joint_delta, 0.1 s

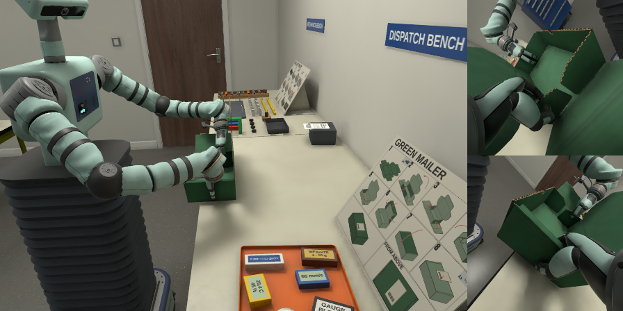R joints 46 38 -47 77 108 -74 -36, 489 -123 22, -1 1 -100, 7 100 1, 4, tips 14 32 103, 23 47 104, 4 49 104. L joints 44 31 -32 75 101 -85 -43, 523 125 46, 14 -1 -99, 3 100 0, 0, tips 16 -34 89, 16 -46 90, 5 -38 52. Torso joints 299. Base. Camera 562 -1056 585, 0 91 -41, 100 -2 -5

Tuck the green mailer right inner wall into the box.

R483499518495517510466496t502524489i493486493m500493497 L498496498491498502491500t502486491i503514491m500500501 B500500500
